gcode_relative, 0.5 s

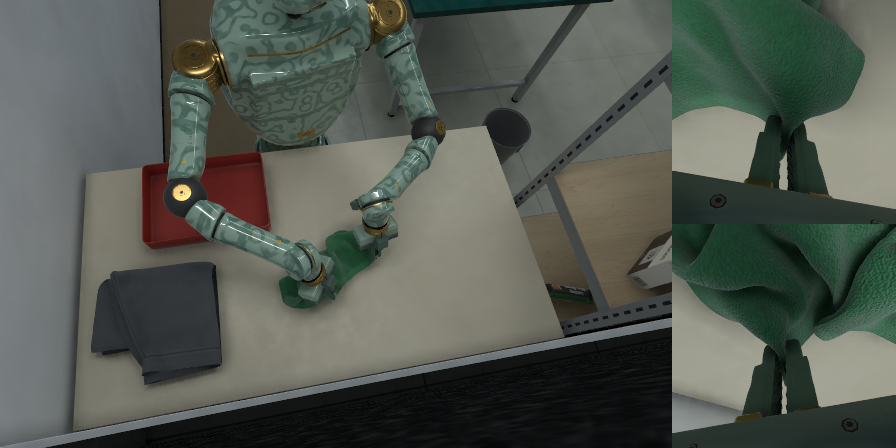R 635 -118 63, 27 27 -92, -71 71 0, 6. L 579 43 59, 30 0 -95, 1 100 0, 8. Base. Camera 836 -250 1136, -32 19 -93, 38 92 6

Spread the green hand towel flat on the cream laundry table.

T1 G91 G1 X-1.1 Y-0.6 Z7.1 A0.1 B-0.2 C-0.7 S5.5
T2 G91 G1 X-0.4 Y4.2 Z6.3 A0.0 B0.0 C0.0 S6.8
